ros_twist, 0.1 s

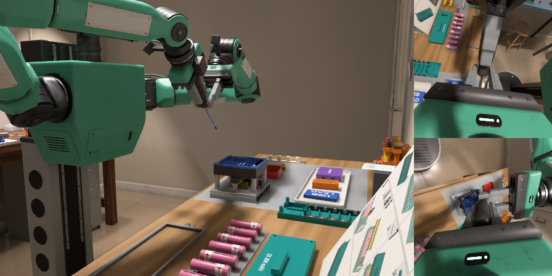R 458 -36 283, -2 71 -70, -1 70 71, 29. L 457 -9 260, 0 -71 -70, -100 0 0, 26. Base. Camera 877 -852 309, -43 89 -15, 90 44 -1

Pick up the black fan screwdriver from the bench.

right_twist: {linear: {x: 0.000, y: 0.000, z: 0.000}, angular: {x: 0.00, y: 0.00, z: 0.00}}
right_gripper: {position: 0.000}
left_twist: {linear: {x: 0.000, y: 0.000, z: 0.000}, angular: {x: 0.00, y: 0.00, z: 0.00}}
left_gripper: {position: 0.000}
cmd_vel: {linear: {x: 0.000, y: 0.000}, angular: {z: 0.00}}
